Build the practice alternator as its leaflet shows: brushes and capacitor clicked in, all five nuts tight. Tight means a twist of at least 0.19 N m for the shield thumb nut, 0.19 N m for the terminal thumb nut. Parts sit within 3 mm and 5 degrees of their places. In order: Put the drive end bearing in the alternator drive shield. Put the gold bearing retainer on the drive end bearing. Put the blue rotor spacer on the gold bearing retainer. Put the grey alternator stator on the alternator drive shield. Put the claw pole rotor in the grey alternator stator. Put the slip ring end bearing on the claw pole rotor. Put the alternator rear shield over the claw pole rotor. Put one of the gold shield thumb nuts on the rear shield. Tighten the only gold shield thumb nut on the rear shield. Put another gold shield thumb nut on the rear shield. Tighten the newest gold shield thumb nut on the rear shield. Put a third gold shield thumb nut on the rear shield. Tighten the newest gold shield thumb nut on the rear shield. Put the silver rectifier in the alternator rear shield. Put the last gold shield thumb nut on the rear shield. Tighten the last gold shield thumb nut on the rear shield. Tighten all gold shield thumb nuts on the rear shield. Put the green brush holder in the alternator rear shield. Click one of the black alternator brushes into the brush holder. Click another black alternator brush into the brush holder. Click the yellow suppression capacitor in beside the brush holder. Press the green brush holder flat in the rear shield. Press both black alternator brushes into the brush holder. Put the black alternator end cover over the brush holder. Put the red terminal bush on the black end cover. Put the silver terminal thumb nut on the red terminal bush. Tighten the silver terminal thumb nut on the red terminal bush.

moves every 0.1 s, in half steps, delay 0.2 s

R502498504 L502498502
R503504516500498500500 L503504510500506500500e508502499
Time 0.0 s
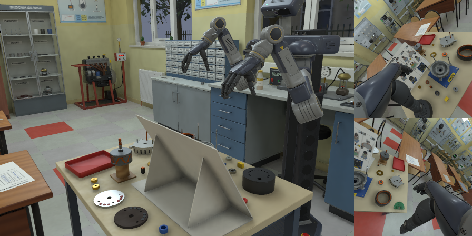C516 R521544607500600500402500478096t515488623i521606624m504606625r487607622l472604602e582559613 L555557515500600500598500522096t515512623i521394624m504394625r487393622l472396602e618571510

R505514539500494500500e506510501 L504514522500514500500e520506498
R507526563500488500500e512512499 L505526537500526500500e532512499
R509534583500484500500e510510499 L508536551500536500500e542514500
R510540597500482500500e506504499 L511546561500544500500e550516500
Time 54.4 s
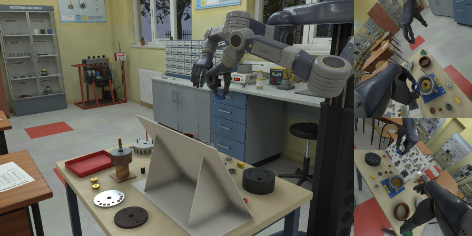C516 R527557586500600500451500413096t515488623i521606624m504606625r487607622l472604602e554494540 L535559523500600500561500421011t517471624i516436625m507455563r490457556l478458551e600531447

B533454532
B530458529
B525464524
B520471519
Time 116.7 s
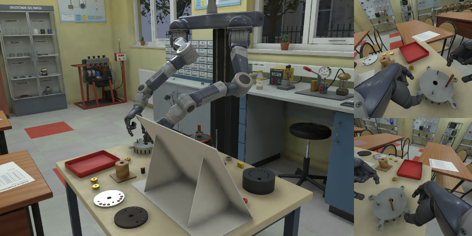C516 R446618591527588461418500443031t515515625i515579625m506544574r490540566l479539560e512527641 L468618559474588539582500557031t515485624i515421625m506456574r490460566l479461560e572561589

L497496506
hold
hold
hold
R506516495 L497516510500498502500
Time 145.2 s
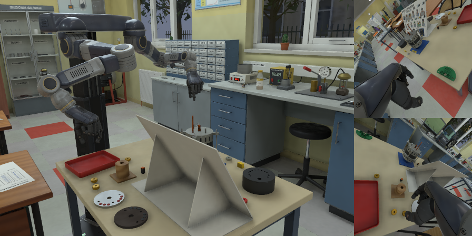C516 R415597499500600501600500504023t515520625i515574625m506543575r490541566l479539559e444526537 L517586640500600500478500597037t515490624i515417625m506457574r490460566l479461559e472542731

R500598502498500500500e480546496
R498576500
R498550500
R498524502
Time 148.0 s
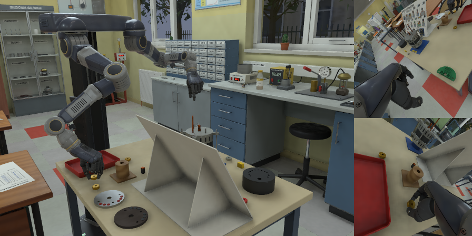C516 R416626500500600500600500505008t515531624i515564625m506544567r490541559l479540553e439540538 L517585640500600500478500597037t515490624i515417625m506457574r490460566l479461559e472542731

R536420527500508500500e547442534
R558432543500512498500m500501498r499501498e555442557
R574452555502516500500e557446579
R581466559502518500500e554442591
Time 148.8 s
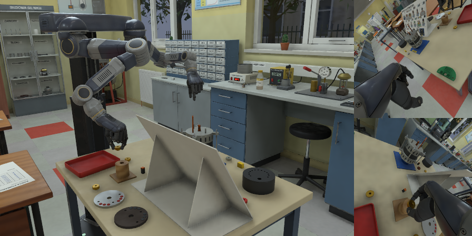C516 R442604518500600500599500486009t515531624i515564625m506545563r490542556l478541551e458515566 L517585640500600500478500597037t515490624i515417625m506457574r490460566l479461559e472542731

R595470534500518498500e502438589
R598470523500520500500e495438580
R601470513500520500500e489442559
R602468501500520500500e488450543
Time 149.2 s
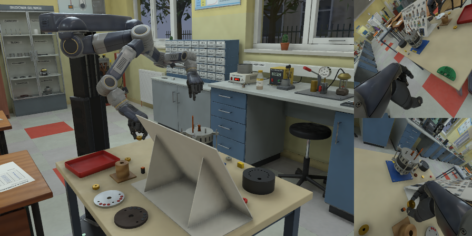C516 R464598525500600500596500472009t515531624i515564625m506545563r490542556l478541551e459502585 L517585641500600500478500597037t515490624i515417625m506457574r490460566l479461559e472542731

R601468491500518500500e490462527
R602470483498518500500e494488524
R600472479498518500500t500510497r500501500l500501499e497498512
R598472476500518498500e500498496
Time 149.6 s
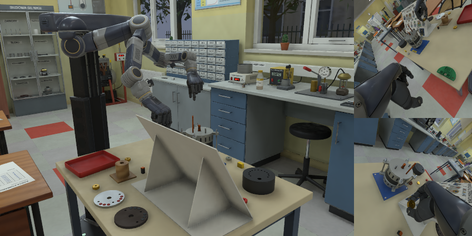C516 R487591524499600500591501458009t515531624i515564625m506545563r490542556l478541551e457494592 L517586640500600500478500597037t515490624i515417625m506457574r490460566l479461559e472542731

R595470474500518498500e504516496
R580478477500516498500
R562490483500512498500
R537508489500508498500 L496498500
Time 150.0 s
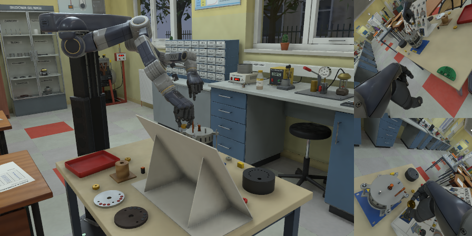C516 R508586519500600500585501447009t515531624i515564625m506545563r490543556l478542551e458496592 L517586640500600500478500597037t515490624i515417625m506457574r490460566l479461559e472542731

R516522495
R502518500500502500500
R498506500
hold
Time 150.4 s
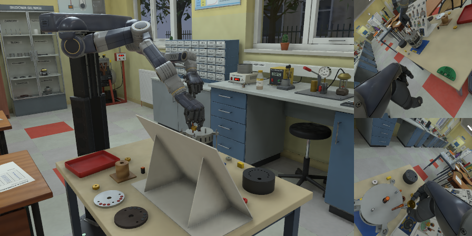C516 R513589517500600501583501444009t515531624i515564625m506545563r490543556l478542551e459501590 L517585640500600500478500597037t515490624i515417625m506457574r490460566l479461559e472542731

hold
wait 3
R494500497
hold
hold
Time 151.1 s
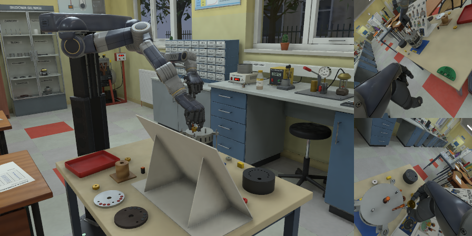C516 R513589517500600500583501444009t515531624i515564625m506545563r490543556l478542551e459501590 L517585640500600500478500597037t515490624i515417625m506457574r490460566l479461559e472542731

hold
R498500500496500500500
R498504500492500497500
R496508502492500497500
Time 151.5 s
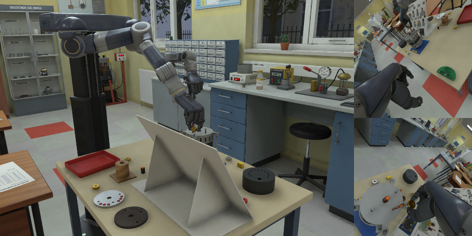C516 R513589517500600500583500444009t515531624i515564625m506545563r490543556l478542551e459501590 L517585641500600500478500597037t515490624i515417625m506457574r490460566l479461559e472542731

R496510502
R498510500e501502494
R496510498
R496508498
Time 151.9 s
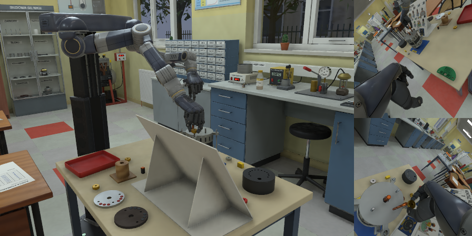C516 R513591517501600496583497444009t515531624i515564625m506545563r490543556l478542551e459503592 L517585641500600500478500597037t515490624i515417625m506457574r490460566l479461559e472542731

R496508500
R496506500
hold
R498500500
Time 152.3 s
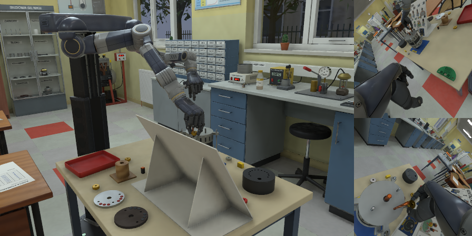C516 R513593517501600496583497444009t515531624i515564625m506545563r490543556l478542551e459504591 L517585640500600500478500597037t515490624i515417625m506457574r490460566l479461559e472542731

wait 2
Rt500505499i501495499
Rt500501500i500500501
Rt500499500i500502500
Rt500497500i500503500
Rt500496500i500504500
Rt500492500i500506500m500499503r500499502l500499501
Rm500500506r500500504l501498505
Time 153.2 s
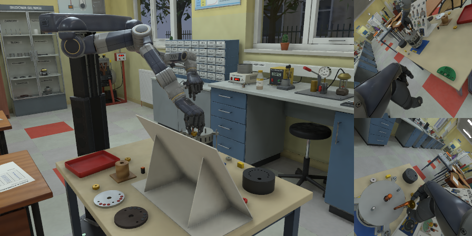C516 R513594517501600496583497444013t514528624i515567625m506545563r490543556l478542551e459504591 L517585641500600500478500597037t515490624i515417625m506457574r490460566l479461559e472542731

Rt501495500i500503500m500499507r500499504l500499504
Ri500502500m500500506r500497504l501498504
Rm500500505r500497504l501499504
R488498503502500500500r500499505l501499504
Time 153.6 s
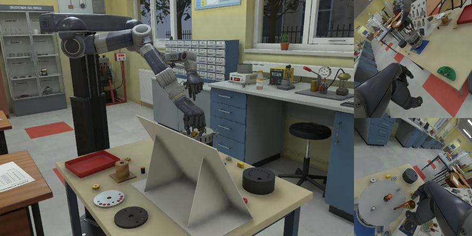C516 R513594517501600496583497444022t515521624i515572625m506544570r490542560l478540555e459504591 L517585641500600500478500597037t515490624i515417625m506457574r490460566l479461559e472542731

R471498512506500501500
R463498507508500501500
R463500489m500500501l500500501
R461502485i500493499
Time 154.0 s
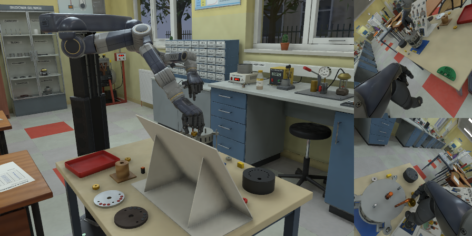C516 R510593519501600499583499444026t515520624i515578626m506544574r490540565l479539559e459502592 L517586640500600500478500597037t515490624i515417625m506457574r490460566l479461559e472542731

R462500497i500490499e500494498
R479498516i501493499e497488512
R499500530i500496500
R517500534i500501500
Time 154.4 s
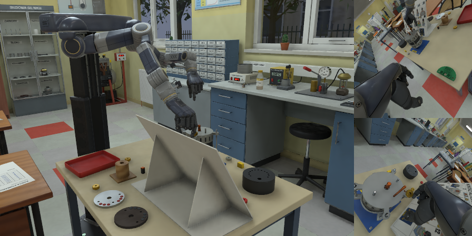C516 R503594518500600500583500444023t515520624i515573625m506544574r490540566l479539560e459501592 L517585640500600500478500597037t515490624i515417625m506457574r490460566l479461559e472542731

R531500537i500502501
R536500525i500506501
R530502503i500509502
R512502479i500504500e504502478
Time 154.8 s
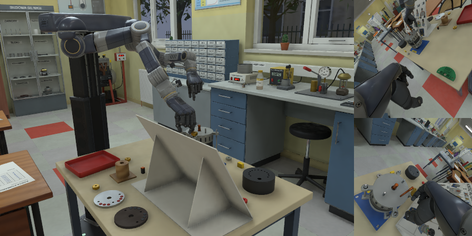C516 R507593525500600500583499444021t515520624i515568625m507544574r490540566l479539560e458501596 L517585641500600500478500597037t515490624i515417625m506457574r490460566l479461559e472542731

R491500467i500501500e504500474
R477498464i500499500e504502474
R463498461e504504476
R455500468i498495499e501498488
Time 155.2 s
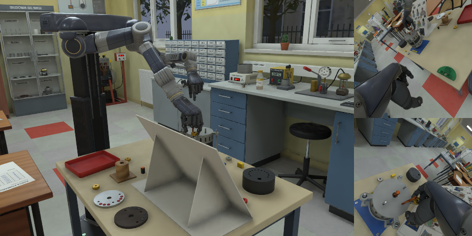C516 R511594522500600501583500445024t515520624i517575626m506544574r490540566l479539560e459501592 L518586641500600500478500597037t515490624i515417625m506457574r490460566l479461559e472542731

R459500492i498489499
R478498518i500491499
R499498532i500498500
R517500536i500501500
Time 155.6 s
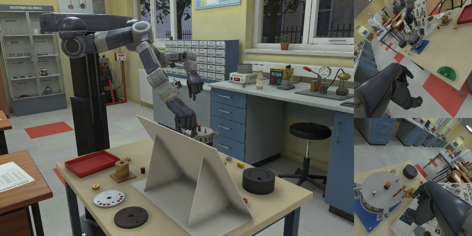C516 R503594517500600500583500444023t515520624i515573625m506544574r490540566l479539560e459501592 L517585640500600500478500598037t515490624i515417625m506457574r490460566l479461559e472542731

R531502535
R538502525i501506501e499512514
R530502503i500509501e502522504
R512502481i500505501
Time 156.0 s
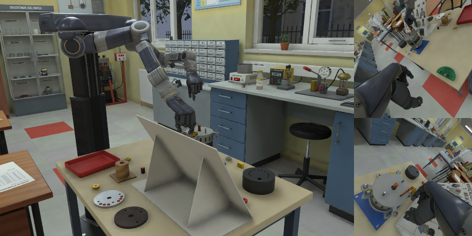C516 R507593525500600500583500444020t515520624i515567624m507544574r490540566l479539560e458501596 L517585641500600500478500597037t515490624i515417625m506457574r490460566l479461559e472542731

R491500467i500501500
R475498464i500499500
R463498461i499498500
R457500468
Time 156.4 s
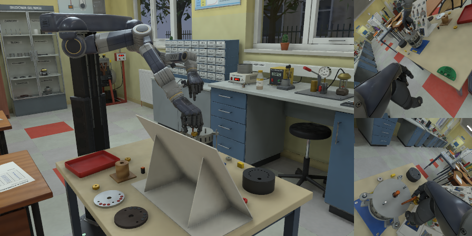C516 R511594522500600501583500445025t515520624i517576626m506544574r490540566l479539560e459504593 L518586641500600500478500597037t515490624i515417625m506457574r490460566l479461559e472542731

R460500493i499489499
R478498518i500491499
R499498534i500498499e496492520
R517500538i500501500e496494518
